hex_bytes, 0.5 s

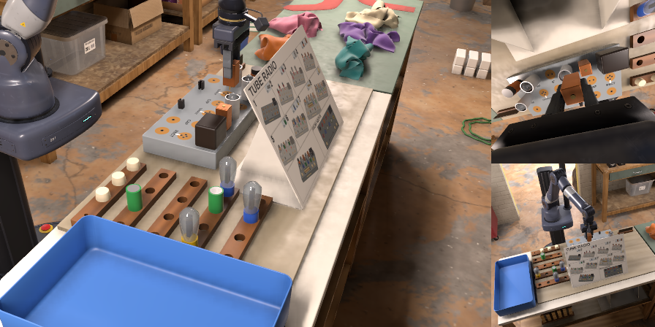R -14 539 1189, 0 100 0, -36 0 -93, 31. Base. Camera 750, 2 57 82, 100 -4 0

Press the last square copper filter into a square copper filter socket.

7CB42C9997F8814803FCF800800800
